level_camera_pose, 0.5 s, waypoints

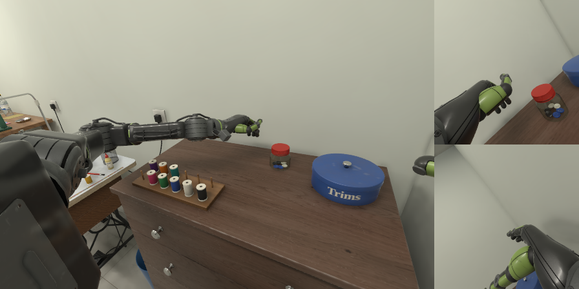R 214 78 151, -28 -4 96, 88 -42 23, 96, tips 15 -12 123, 21 106 124, 4 106 125, -13 107 122, -28 104 102. L 95 310 664, 54 79 28, -62 60 -50, 0, tips 54 -91 68, 21 -66 125, 4 -64 125, -13 -59 121, -27 -73 112. Camera 403, -4 44 90, 100 9 0
R553520288472496596588458523096t500500500i500500500m500500500r500500500l500500500 L524577416554579528438560450000t500500500i500500500m500500500r500500500l500500500

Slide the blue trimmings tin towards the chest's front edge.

R553519288472495596588458523096 L541576420570571505431569477000i500499500r499499499l502500500
